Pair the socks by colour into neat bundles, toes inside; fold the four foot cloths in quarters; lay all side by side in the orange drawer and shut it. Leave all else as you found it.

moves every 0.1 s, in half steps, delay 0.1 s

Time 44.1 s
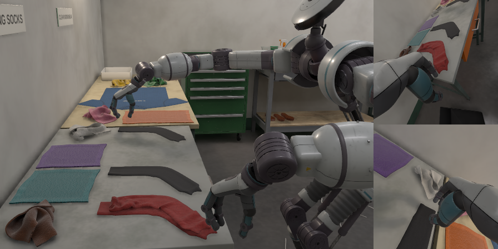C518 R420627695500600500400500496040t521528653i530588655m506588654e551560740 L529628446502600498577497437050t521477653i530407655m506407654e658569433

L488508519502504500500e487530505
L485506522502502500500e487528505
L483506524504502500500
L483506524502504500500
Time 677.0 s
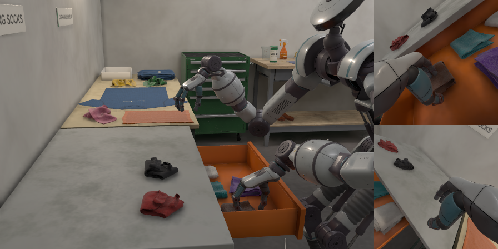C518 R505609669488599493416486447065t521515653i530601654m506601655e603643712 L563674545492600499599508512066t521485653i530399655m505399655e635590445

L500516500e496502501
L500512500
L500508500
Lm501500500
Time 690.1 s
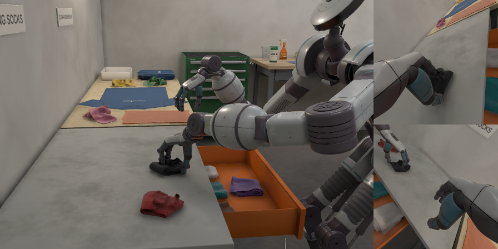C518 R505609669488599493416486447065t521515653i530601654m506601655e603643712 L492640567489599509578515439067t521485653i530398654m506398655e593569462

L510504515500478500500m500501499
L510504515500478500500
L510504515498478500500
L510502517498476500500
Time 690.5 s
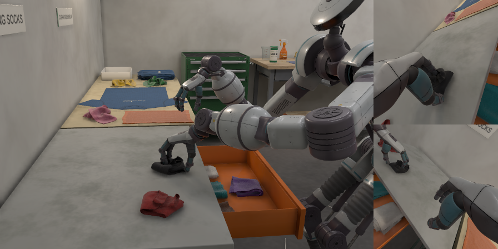C518 R505609669488599493416486447065t521515653i530601654m506601655e603643712 L494640570487599507587515452067t521485653i530398654m506398654e593574463

L508502517500476500500m500501501
L510502519500478500500
L510502517498478500500e486512516
L512504518498478498500
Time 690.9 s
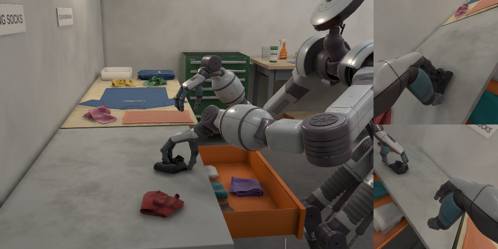C518 R505609669488599493416486447065t521515653i530601654m506601655e603643712 L496640574485599505593516468067t521485653i530398654m506398654e591578466

L510502519498478498500m499502500
L512502520498478500500
L512502520500476500500
L512504520500476498500
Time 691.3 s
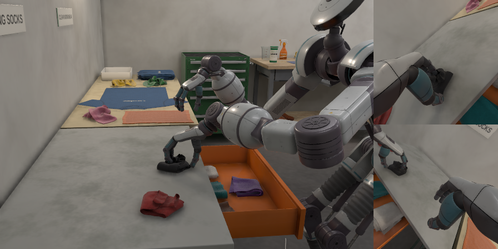C518 R505609669488599493416486447065t521515653i530601654m506601655e603643712 L499640578485599503597515484067t521485653i530398654m505398654e588582471

L514502520498478498500m501502500
L516502520498478500500
L517504520498478500500e478512529
L517504522498478500500e475512533
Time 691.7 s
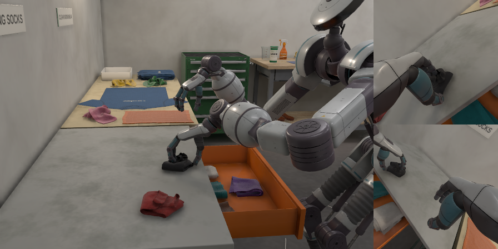C518 R505609669488599493416486447065t521515653i530601654m506601655e603643712 L502640581485599500599515500067t521485653i530398654m506399654e584585476

L517502522500478498500e477514533
L512502514500486498500
Lm500501500
hold
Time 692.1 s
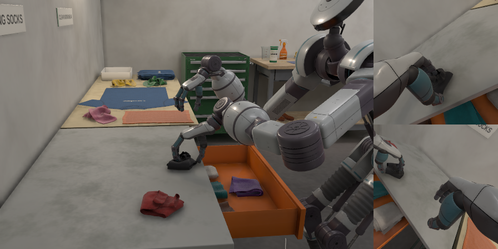C518 R505609669488599493416486447065t521515653i530601654m506601655e603643712 L505640585485599499598515512067t521485653i530398654m506399654e581587480

hold
L500502502
hold
hold
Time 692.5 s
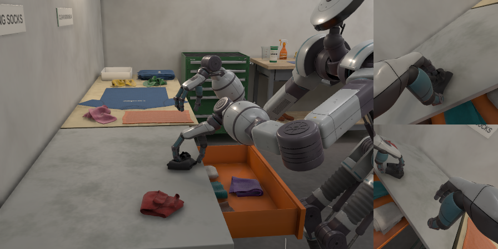C518 R505609669488599493416486447065t521515653i530601654m506601655e603643712 L505640585485599498598515512067t521485653i530398654m506399654e581587481

L502502500
L508502501500500498500t500503500i500497500m501497500
L514502502501500496500t500502500i500499500m501498500
L518502502t500505500i500496500m501495500
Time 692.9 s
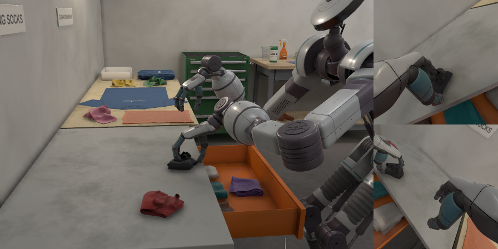C518 R505609669488599493416486447065t521515653i530601654m506601655e603643712 L506640585486599498598514512071t521487653i530396654m506396654e581587481

L518502502t500502500i500499500m500498501
L516502502500500498500t500504500i500496500m500496501
L514502502t500501500i500499500m499499500
L512504502t500505500i500496500m499496500
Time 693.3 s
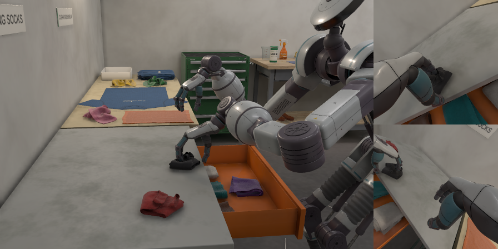C518 R505609669488599493416486447065t521515653i530601654m506601655e603643712 L510640586487599498598513512078t521490653i530393654m506390655e582588480

L510504499i500497500
L510504499500500502500
L508506501499500506500t500501500m500501500
L508510501498500512500m500503500e504506497
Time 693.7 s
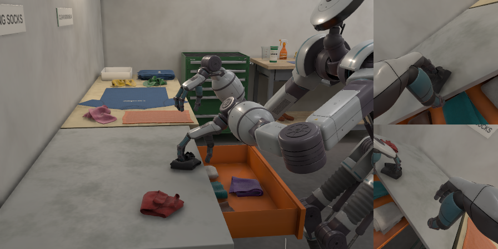C518 R505609669488599493416486447065t521515653i530601654m506601655e603643712 L512641586484599498598516512085t521494653i530391654m506387655e583589480

L508512501498500516500t500499500i500501500m500501500
L508512501497500520500m500500499
L508514499497500522500t501495500i500503500m500501499
L508512499499500520500t501499500i500501500m500502500
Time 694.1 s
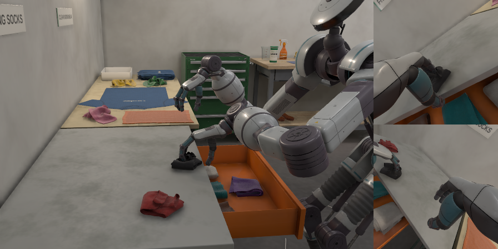C518 R505609669488599493416486447065t521515653i530601654m506601655e603643712 L513643586470595496595530511083t521493653i530391654m506386654e584592479

L508510499498500518500t500498500i500502500m500505500
L508506501498500516500e506510501
L508506501498500514500t500498500i500503500m500505500
L508504501498498512500t500497500m500505500
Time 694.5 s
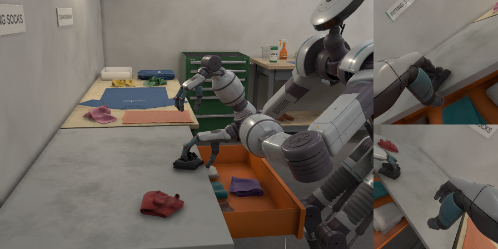C518 R505609669488599493416486447065t521515653i530601654m506601655e603643712 L514644586459591495590541511079t521491653i530393654m506390654e586595479

L508504501499500510500t500496500i500504500m500505500
L508502501499500510500t500496500i500504500m500505500
L508502501499500510500t500495500i500505500m500505500
L508502501501500510500t500496500i500505500m500505500
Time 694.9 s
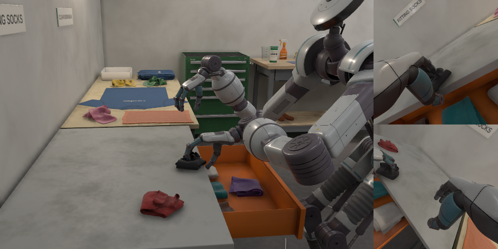C518 R505609669488599493416486447065t521515653i530601654m506601655e603643712 L516644586452588494587548511070t521486653i530398654m506394654e587597479

L508504501499500508500t500496500i500505500m500506500
L510504501499500508500t500496500i500505500
L510504503499500510500i500505500m500506500e502508502
L510502501499500510500t500497500i500504500e502506502
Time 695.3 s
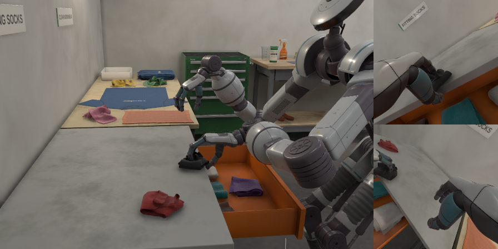C518 R505609669488599493416486447065t521515653i530601654m506601655e603643712 L517644587446584493583554510060t522482653i530404654m506399654e588600480

L508502501499500510500t500497500i500504500m500505500e502506502
L508504499498500512500t500496500i500503500m500505500
L508504501498500514500t500496500i500504500m500505500
L508504501498500514500t500496500m500505500
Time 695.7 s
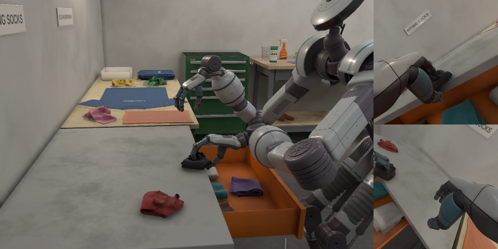C518 R505609669488599493416486447065t521515653i530601654m506601655e603643712 L519644587439579492578562509051t522478653i530408654m506404654e589602480

L508504501498500516500t500496500i500504500m500505500
L508504501498500516500t500496500m500505500
L510504501498500516500t500496500i500503500m500505500e501510506
L510502501498500516500t500496500m500505500
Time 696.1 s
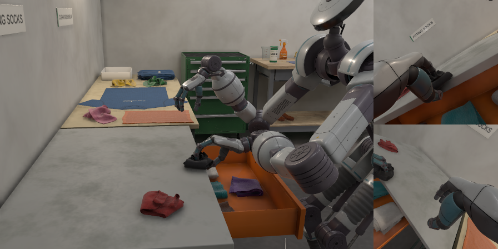C518 R505609669488599493416486447065t521515653i530601654m506601655e603643712 L520645587430571491570570508043t522473653i530412654m506408655e590604481

L508502501498500516500t500496500i500503500m500506500
L508504501498500514500m500506500
L508504501498500514500t500497499i500503499m500502499
L508504501498500512500t500492498i500506499m500503498
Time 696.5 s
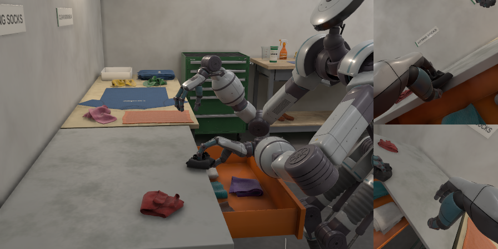C518 R505609669488599493416486447065t521515653i530601654m506601655e603643712 L522645587423563490562578507035t522469653i530415654m506413655e591607482

L506502501499500508500t500489498i500508499m500504499
L506500501501500506500m500504499
L506498501499500506500t500494499m500504499
L506496501499500506500t500496499i500504499m500504499e495500505
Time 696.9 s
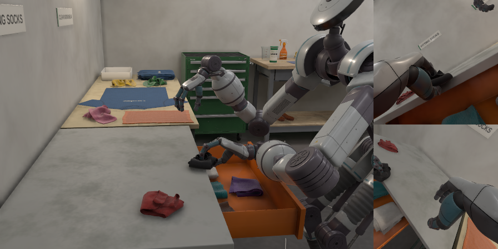C518 R505609669488599493416486447065t521515653i530601654m506601655e603643712 L523644587419558490558581507021t522459651i530422653m506415654e592609482

L504496501t500496499m500504499
L504496501500500502500m500504500
L502496500i500503500
Lt500498500m500503500
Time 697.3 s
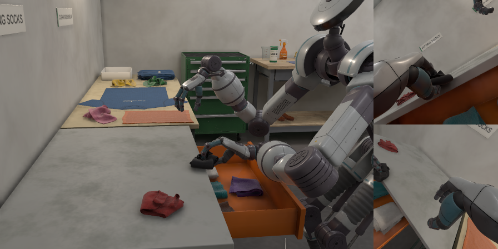C518 R505609669488599493416486447065t521515653i530601654m506601655e603643712 L524643587418556490556583507015t522457651i530424653m506419654e591608483

Lt500497500
L500500500t500496500i500503499m500503499
Li500504499m500504499
Lt500496499
Li499504499m500504499
Lt501496499
Li500504499
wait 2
Lt500495499m500504499
hold
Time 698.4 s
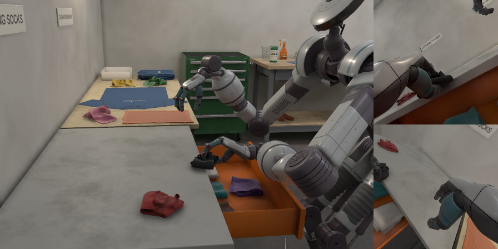C518 R505609669488599493416486447065t521515653i530601654m506601655e603643712 L524643587418556490556583507011t522455651i529426654m505422654e591608483

Li499504499
Li499505499
hold
Lt501495499
Lm501504499
hold
Lt501494498i500505498
Li500506498m500504499
L500500500
L504494501
L510488501
L516484502m500504499
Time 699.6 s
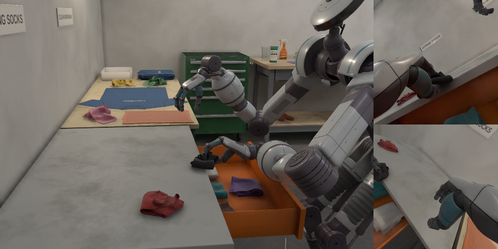C518 R505609669488599493416486447065t521515653i530601654m506601655e603643712 L525642587418556490556583507010t522455651i529427654m506422654e592608482

L520484503
L525486507500506500500e501490492
L530486514501514496500e502482484
L534486521501522494500e505474474
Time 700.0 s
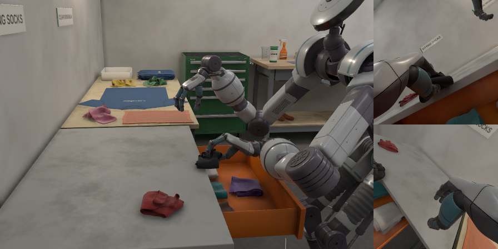C518 R505609669488599493416486447065t521515653i530601654m506601655e603643712 L529639589418557493556582505009t522455651i529427654m506423654e592606481

L537488523499528492500e510470467
L535490523499530492500e511466465
L533494525501528494500e508470469
L527498524501528496500e507472475
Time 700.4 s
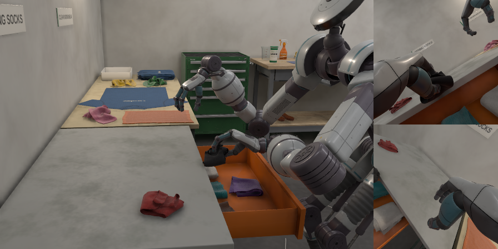C518 R505609669488599493416486447065t521515653i530601654m506601655e603643712 L537637594421561508561579493009t522455651i529427654m506424654e594600474

L523500525501528496500e507472477
L521502525501528496500e507472479
L519500527501526496500e502472482
L517502526500526498500e500472484
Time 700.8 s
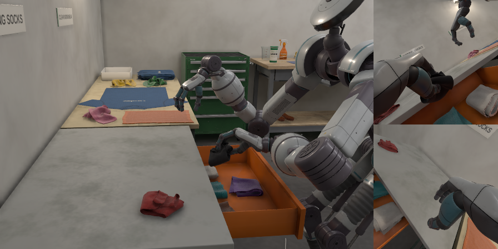C518 R505609669488599493416486447065t521515653i530601654m506601655e603643712 L543637601426563523560578481009t523455651i529427654m506424654e595595470

L514504528500528498500
L514504528498528498500
L514504530498528498500
L514504532500528498500e493474493
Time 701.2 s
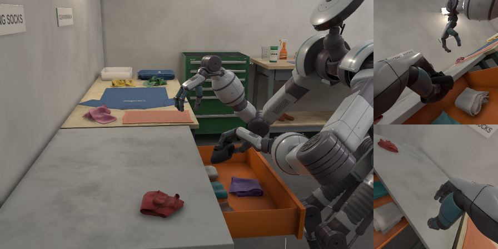C518 R505609669488599493416486447065t521515653i530601654m506601655e603643712 L547638608433564536556577469009t523455651i529427654m506424654e594590468

L512506532500528498500e491474495
L512506532500528498500e490476497
L512506532499528496500
L512506532498528498500
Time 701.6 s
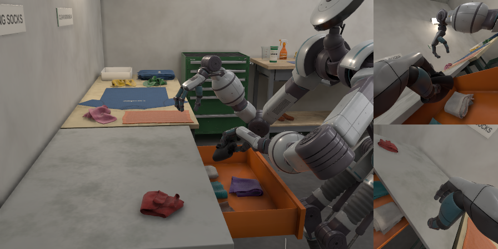C518 R505609669488599493416486447065t521515653i530601654m506601655e603643712 L550639615442565549549576458009t523455651i529427654m506424654e592585468

L510506532498528498500
L512506534498528498500e483484508
L512506534498526498500e480484512
L512508534498526498500e482490514
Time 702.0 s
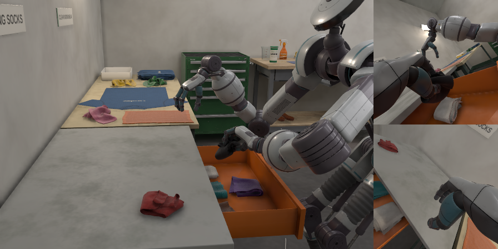C518 R505609669488599493416486447065t521515653i530601654m506601655e603643712 L553640623454567558541574447009t523455651i529427654m506424654e589582470

L512510534499526496500e484494514
L512514534497526496500e484500518
L512514534496524497500e483504520
L511518536496524497500e483510520
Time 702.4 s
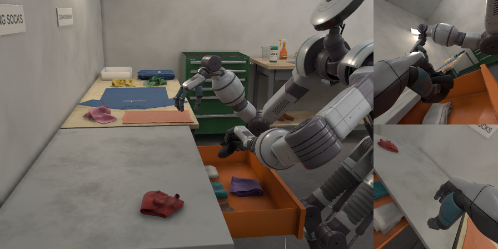C518 R505609669488599493416486447065t521515653i530601654m506601655e603643712 L556643630467569564531572438009t523455651i529427654m506424654e585582474

L511518538496524497500e485518522
L513520536496526499500e489524523
L511522536496524499500e495534524
L511522536496524497500e499542524
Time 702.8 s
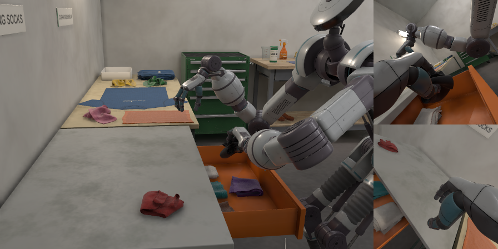C518 R505609669488599493416486447065t521515653i530601654m506601655e603643712 L559648638480571567520570431009t523455651i529427654m506424654e582587479

L511522536496522497500e488528529
L507516523498514500500e485508524
Le491498511
L502500500500502500500
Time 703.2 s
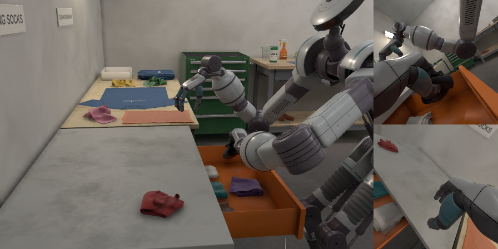C518 R505609669488599493416486447065t521515653i530601654m506601655e603643712 L561652644489573567512568428009t523455651i529427654m506424654e580590483

hold
hold
hold
hold
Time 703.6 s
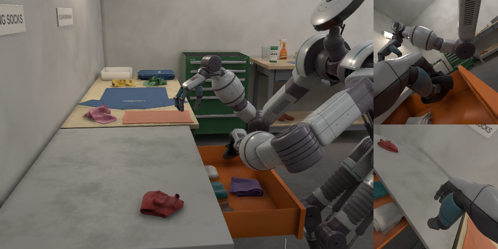C518 R505609669488599493416486447065t521515653i530601654m506601655e603643712 L562652644489573567511568428009t523455651i529427654m506424654e580590484

hold
L500498500
hold
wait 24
L501516506494500499500
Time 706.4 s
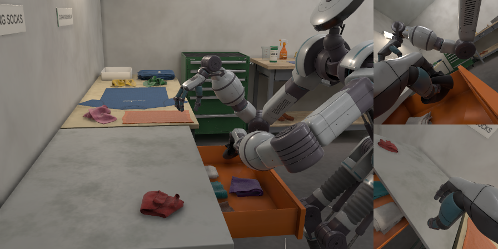C518 R505609669488599493416486447065t521515653i530601654m506601655e603643712 L562651644489573567511568428009t523455651i529427654m506424654e580590483

L503532510490500499500
L505538511490500497500
L501532506490500499500
L503530504488500498500
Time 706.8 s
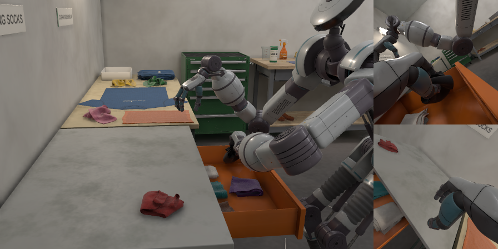C518 R505609669488599493416486447065t521515653i530601654m506601655e603643712 L562658646490577563512564424009t523455651i529427654m506424654e577591487

L504528503488500498500
L502526500488500498500
L503526496488500498500
L503522494488500498500
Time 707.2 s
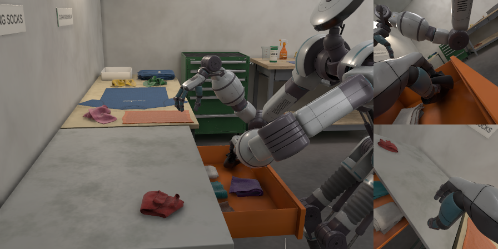C518 R505609669488599493416486447065t521515653i530601654m506601655e603643712 L563664646491582556513557419009t523455651i529427654m506424654e569582494

L501520492488500498500
L503518490488500498500
L502518488490500499500
L501516490490500499500
